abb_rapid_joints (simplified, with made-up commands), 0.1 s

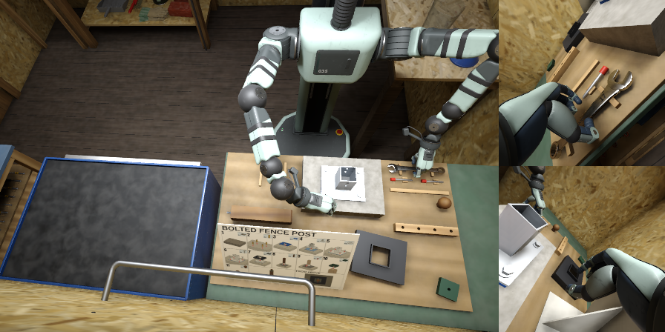R joints 105 16 48 53 -9 -50 -76, 637 -13 191, 6 33 -94, 15 93 34, 15, tips 13 20 105, 13 59 106, 6 37 62, -8 34 56. L joints 142 47 -18 128 -9 27 -54, 411 350 31, 2 -1 -100, -100 3 -2, 20, tips 14 -17 90, 14 -62 92, 5 -37 62, -8 -34 56. Torso joints 708. Base. Camera 889 -161 1136, -38 -12 -92, -10 99 -9
T_ROB_R: MoveAbsJ [104.8,15.8,48.5,52.7,-9.0,-50.1,-76.4], v10, fine, tool0;
T_ROB_R: g_MoveTo 15.4;
T_ROB_R: Set_thumb [12.9,19.8,104.6];
T_ROB_R: Set_index [12.7,58.7,105.6];
T_ROB_R: Set_middle [5.5,37.0,62.1];
T_ROB_R: Set_ring [-8.4,34.0,55.9];
T_ROB_L: MoveAbsJ [142.1,46.9,-17.7,127.6,-9.1,26.9,-54.2], v10, fine, tool0;
T_ROB_L: g_MoveTo 19.8;
T_ROB_L: Set_thumb [14.1,-17.0,90.3];
T_ROB_L: Set_index [13.8,-61.8,91.6];
T_ROB_L: Set_middle [5.0,-36.9,62.5];
T_ROB_L: Set_ring [-8.5,-33.8,55.5];
Set_torso [707.5];
Set_base [0.0,0.0,0.0];

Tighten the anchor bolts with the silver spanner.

T_ROB_R: MoveAbsJ [104.8,15.8,48.5,52.8,-9.1,-50.1,-76.4], v10, fine, tool0;
T_ROB_R: Set_thumb [12.8,19.9,104.6];
T_ROB_R: Set_index [12.6,59.3,105.5];
T_ROB_R: Set_middle [5.5,37.0,62.3];
T_ROB_R: Set_ring [-8.4,34.2,55.6];
T_ROB_L: MoveAbsJ [138.8,47.4,-15.9,126.4,-9.2,28.2,-54.2], v150, fine, tool0;
T_ROB_L: g_MoveTo 20.2;
T_ROB_L: Set_thumb [14.1,-16.9,90.4];
T_ROB_L: Set_index [13.8,-62.0,91.7];
T_ROB_L: Set_middle [5.0,-36.9,63.0];
T_ROB_L: Set_ring [-8.5,-33.7,56.1];
Set_base [-0.1,0.0,0.0];
